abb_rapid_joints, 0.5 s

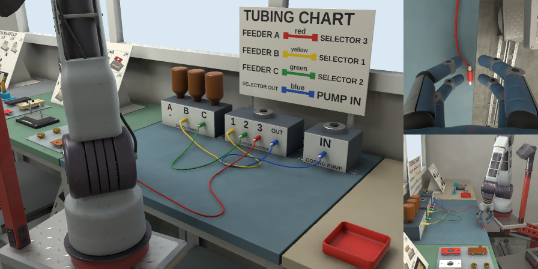R joints -48 13 133 -10 44 -115, 528 229 52, -2 -21 -98, -99 14 -1, 24, tips 18 -20 147, 18 20 147, -18 21 147, -18 -20 147. Torso joints 405. Base. Camera -270 -540 512, 82 46 -35, 48 -88 -3
MoveAbsJ [-48.5,13.1,133.4,-10.4,43.9,-115.4], vmax, fine, tool0;
g_MoveTo 23.9;
Set_thumb [18.4,-19.9,146.6];
Set_index [18.4,20.1,146.7];
Set_middle [-18.4,20.6,147.0];
Set_ring [-18.4,-20.4,147.0];
Set_torso [405.0];
Set_base [0.0,0.0,0.0];

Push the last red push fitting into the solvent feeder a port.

MoveAbsJ [-47.4,15.1,134.2,-10.1,40.7,-116.4], vmax, fine, tool0;
g_MoveTo 9.8;
Set_thumb [18.4,-11.6,144.1];
Set_index [18.4,7.8,142.2];
Set_middle [-18.4,7.8,142.5];
Set_ring [-18.4,-7.5,142.5];
